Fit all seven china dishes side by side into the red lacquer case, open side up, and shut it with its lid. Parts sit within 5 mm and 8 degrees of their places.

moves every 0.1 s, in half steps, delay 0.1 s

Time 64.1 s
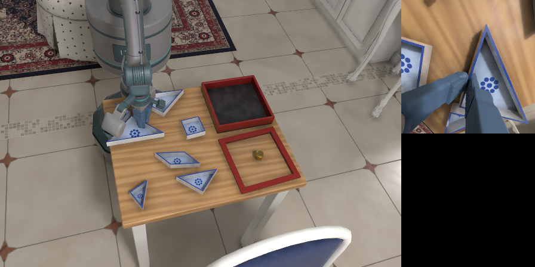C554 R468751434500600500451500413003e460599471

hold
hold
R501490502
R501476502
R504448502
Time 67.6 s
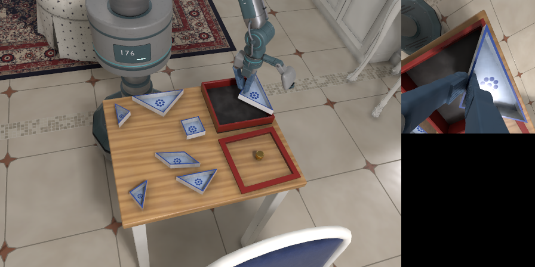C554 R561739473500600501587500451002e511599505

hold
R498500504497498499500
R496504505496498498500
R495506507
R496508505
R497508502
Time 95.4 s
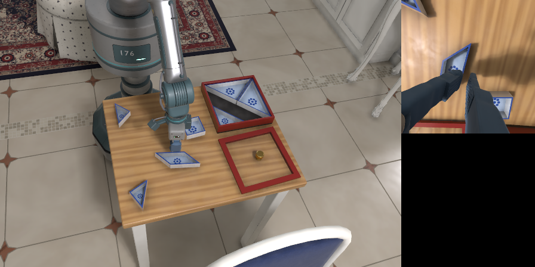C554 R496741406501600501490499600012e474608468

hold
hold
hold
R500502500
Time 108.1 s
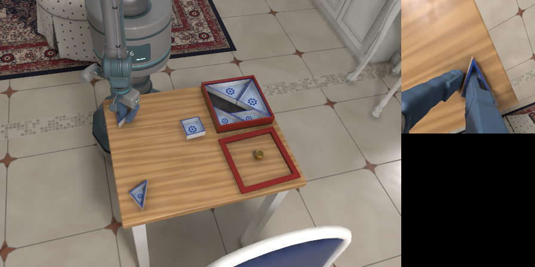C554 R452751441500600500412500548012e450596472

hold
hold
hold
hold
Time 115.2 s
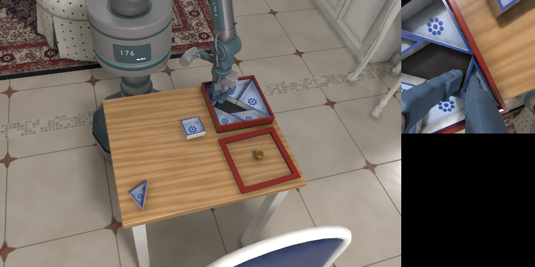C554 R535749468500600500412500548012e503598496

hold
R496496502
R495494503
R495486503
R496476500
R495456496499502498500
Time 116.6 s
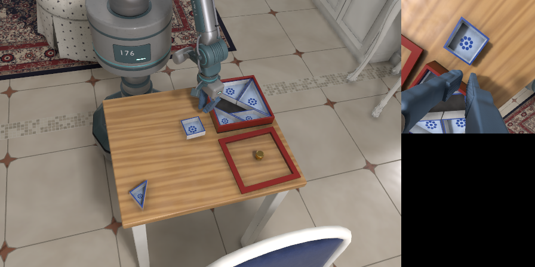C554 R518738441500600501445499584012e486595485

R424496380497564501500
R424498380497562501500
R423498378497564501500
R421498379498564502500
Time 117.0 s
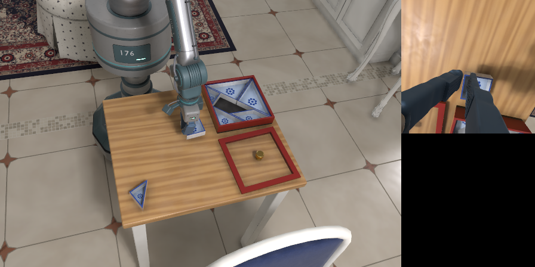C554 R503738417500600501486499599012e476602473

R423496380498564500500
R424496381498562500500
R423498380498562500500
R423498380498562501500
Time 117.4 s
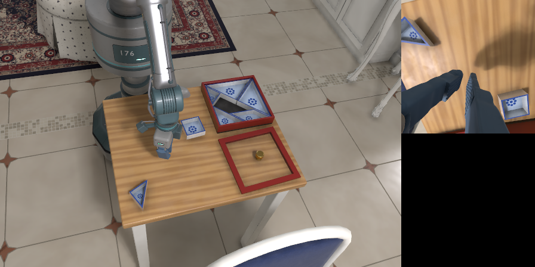C554 R488737393500600501530499595012e467614462

R425500381498562501500
R432506391498558501500
R444516408496550501500
R463526440496532501500
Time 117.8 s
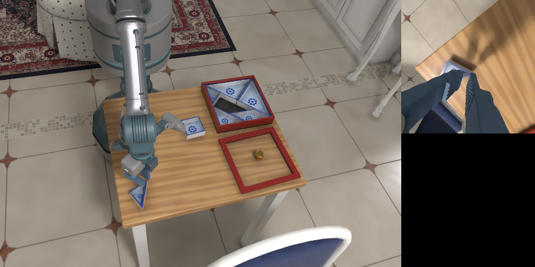C554 R473738369500600502567499574012e459632452

R481528469497516500500
R495518490497506500500
R499506499
hold
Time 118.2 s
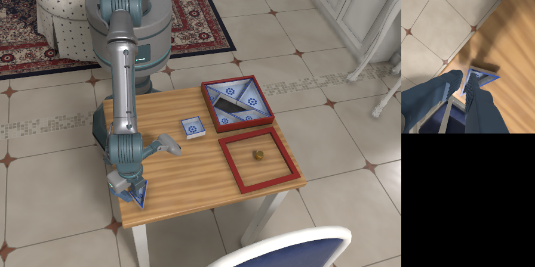C554 R469743363500600500575499566012e458639450

hold
hold
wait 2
R503496503
hold
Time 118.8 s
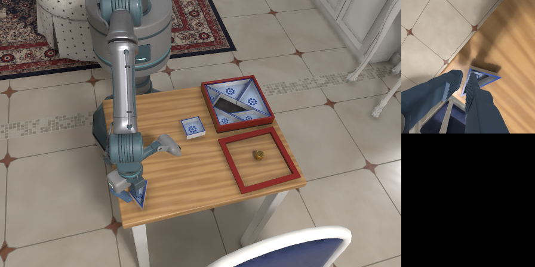C554 R469743363500600500575500566012e458639450

hold
hold
R503502503
R504508501501500498500
R504516501
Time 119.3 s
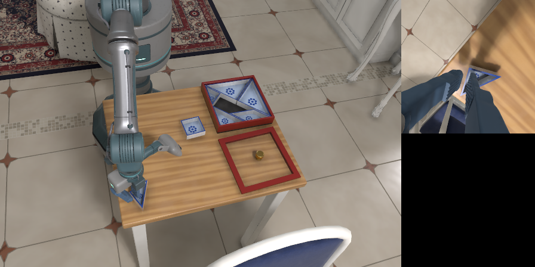C554 R470744363500600500575500566012e458640450

R502524501
R500526503
R500524503
R500518503
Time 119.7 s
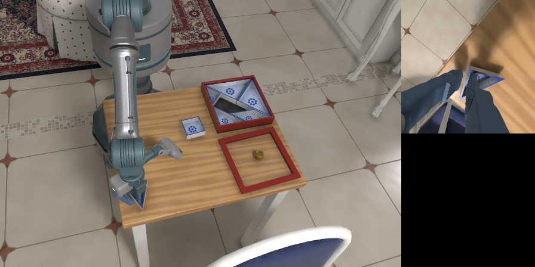C554 R470749363501600501575499566012e458644449

R499512504
R500504503
hold
R500498503500500500488
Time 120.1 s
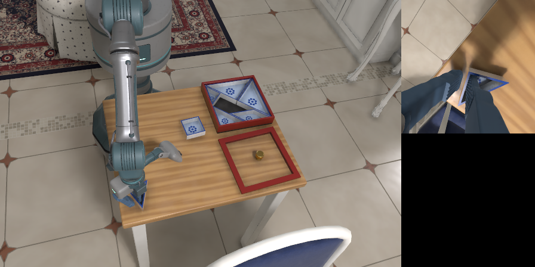C554 R470751363501600500575499566012e458646448

hold
hold
hold
hold
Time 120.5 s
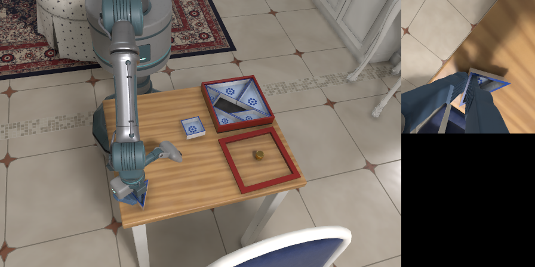C554 R470751363501600501575499566002e458646448

hold
R499486502
R499470504
R503440508499502502500
R513422519500504500500
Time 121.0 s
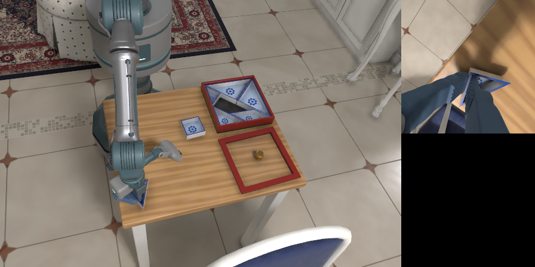C554 R470748363501600500575499566002e458641449

R537428543500514500500
R561454573500526500500
R583480601502536501500
R594490612502540501500
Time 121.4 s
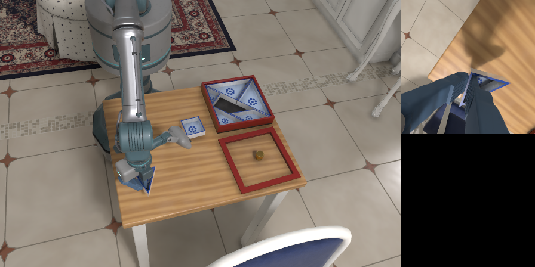C554 R479737373500600500583500556002e464623457

R598496618501542498500
R599496617501542498500
R597496618501542498500
R597498616501542498500
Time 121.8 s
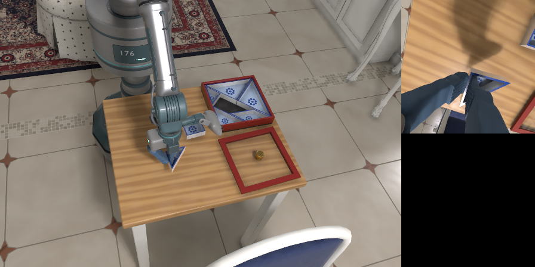C554 R498736396500600500596500529002e475609467

R597498617501544498500
R598496616502544498500
R598496617502542498500
R597496615502542498500
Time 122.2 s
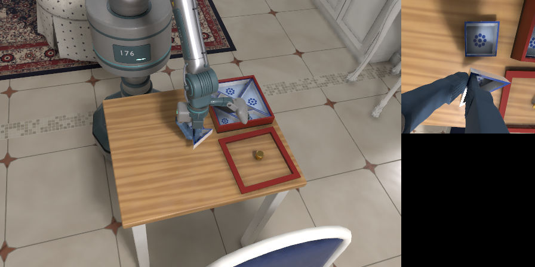C554 R518736419500600500600500499002e487602479

R595498616500542498500
R596498616500542498500
R596498614500542498500
R590500608501540498500
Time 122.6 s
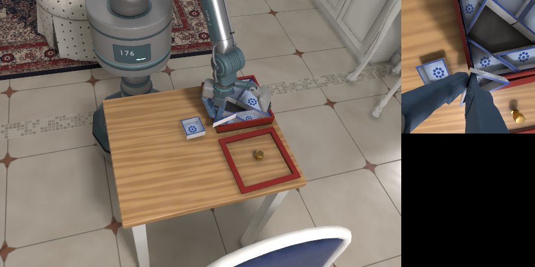C554 R538736442500600499595500470002e498598491

R571508587501532497500
R550514561502522499500
R524512530502512499500
hold
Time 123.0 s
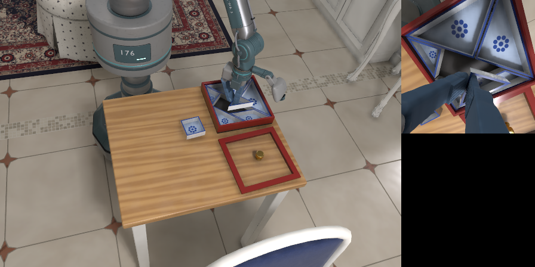C554 R551739458499600499587500451002e506600497

R498496501
hold
hold
hold
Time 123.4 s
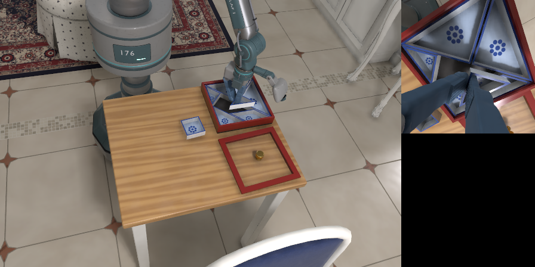C554 R552739458500600500587500451002e506599497

hold
R496498500
hold
hold
R498496501
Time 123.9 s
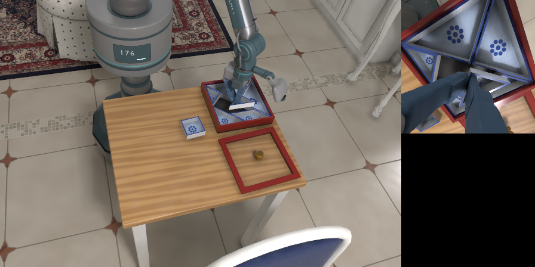C554 R551739458500600500587500451002e506600497

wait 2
R498498501
R499500503501500497500
R499504503
R498506501
R498508501
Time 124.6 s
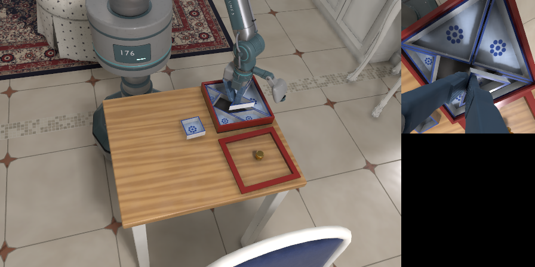C554 R551740458501600500587499451002e506600496

R498510501
R498510504
R497510502
R498508501
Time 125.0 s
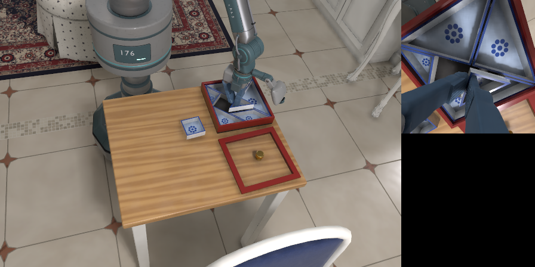C554 R551743458501600500587499451002e507602495

R498510501
R498508501
R499508503
R498508501
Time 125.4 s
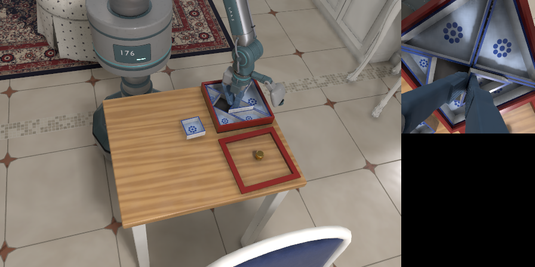C554 R551745458501600500587499451002e508603495

R498510501
R498510501
R498510501
R498508501
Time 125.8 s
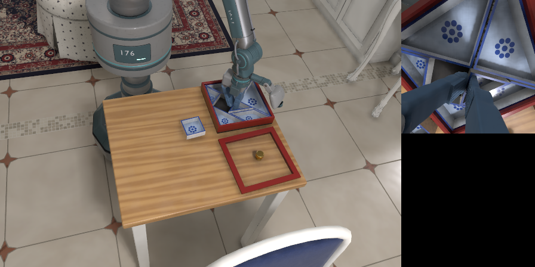C554 R551748458501600500587499451002e509605494

R498508501
R498506501
hold
R498496501
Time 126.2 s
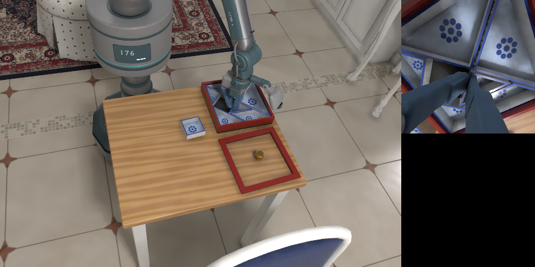C554 R551749458501600500587499451002e509606493

hold
hold
hold
hold
hold
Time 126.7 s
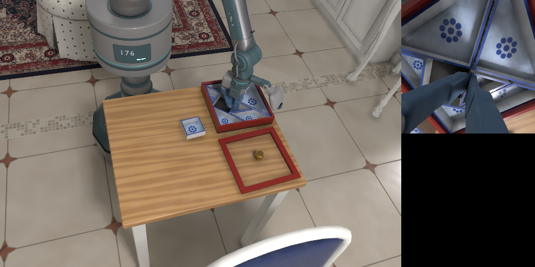C554 R551749458501600500587499451002e509606493

R501496502
R504496502
R505498502
R503498501500500500510
R500498500500500500506
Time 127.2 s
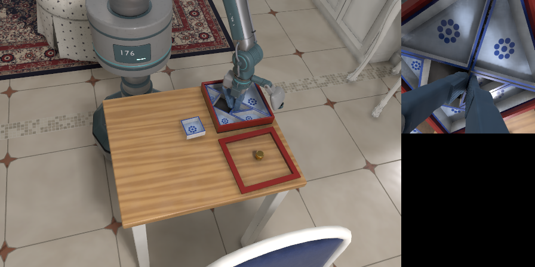C554 R552749458501600500587499451002e509606493

R500498500
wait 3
R498496501
hold
hold
R498496501
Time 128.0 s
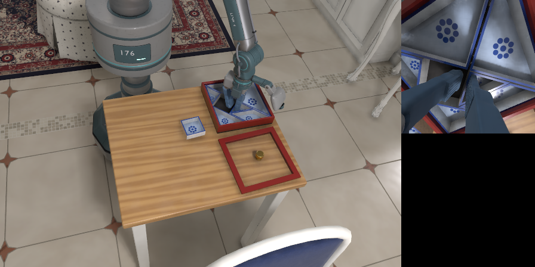C554 R553749457501600500587499451012e510606493

R500492500
R500484500
R498472501
R492452498500496500500
R482438492500488500506
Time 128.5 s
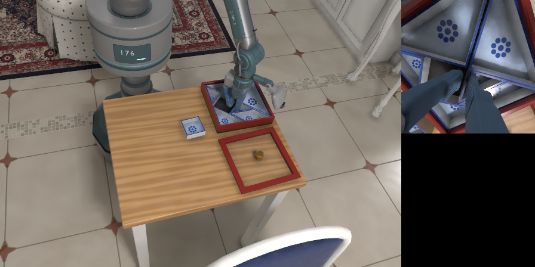C554 R553746457501600500587499451012e508603495

R452448472500468500500
R420472451498446501500
R389492433498428501500
R376498426501418502500
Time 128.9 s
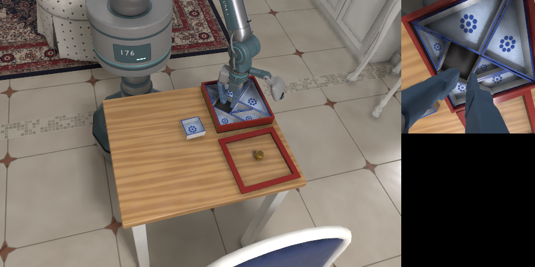C554 R542737450501600500597499476018e498597492

R378504428500420502500
R392512435500428502500
R424524457498450502500
R458530476498472501500
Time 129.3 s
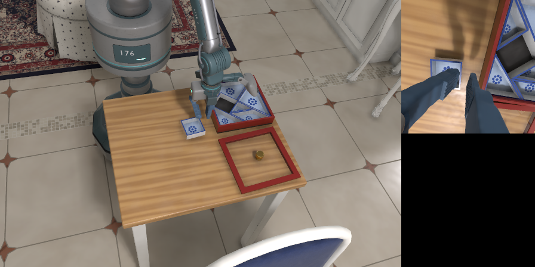C554 R519739436501600501596499528018e487598483

R485522493499488502500
R494508498
hold
hold
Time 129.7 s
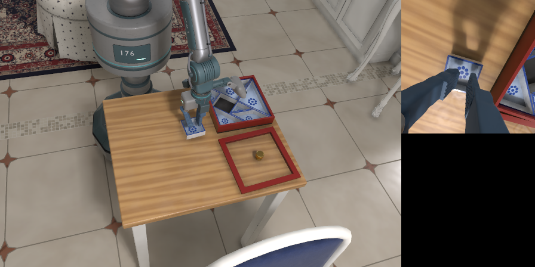C554 R516743434500600500593500536018e487600480

hold
R499500502
R500506500
R498514499
R497522501
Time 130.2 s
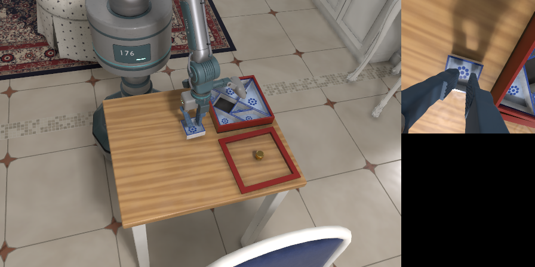C554 R516744434500600500593500536018e488601480

R497526501
R499524502
R499518502
R499512502500500500513
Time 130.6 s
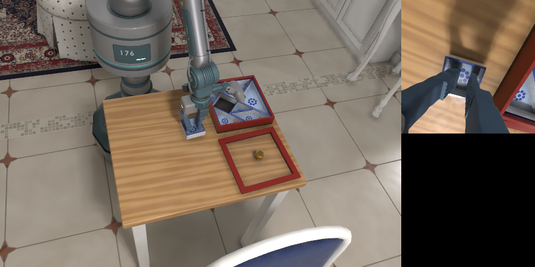C554 R516750434500600500593500536018e489605477

hold
hold
hold
hold
